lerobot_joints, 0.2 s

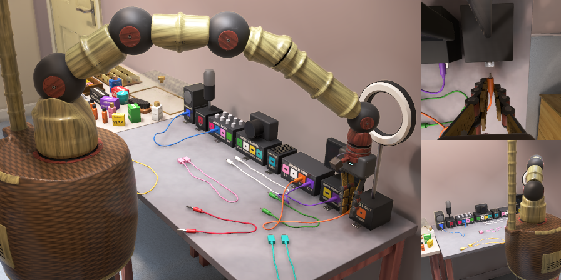R joints 38 57 24 45 0 54 -35, 639 -477 876, -1 1 -100, -5 -100 -1, 11. Torso joints 328. Base. Camera -467 -1245 1697, 56 71 -43, 78 -62 0
{"j1.pos": 38.0, "j2.pos": 57.0, "j3.pos": 24.5, "j4.pos": 45.4, "j5.pos": -0.2, "j6.pos": 53.5, "j7.pos": -35.2, "grip.pos": 8, "t1.pos": 327.7, "forward.pos": 0.0, "left.pos": 0.0, "turn_left.pos": 0.0}

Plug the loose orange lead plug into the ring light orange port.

{"j1.pos": 37.8, "j2.pos": 59.2, "j3.pos": 24.4, "j4.pos": 44.2, "j5.pos": -0.3, "j6.pos": 52.0, "j7.pos": -35.1, "grip.pos": 0, "t1.pos": 327.7, "forward.pos": 0.1, "left.pos": 0.0, "turn_left.pos": 0.0}
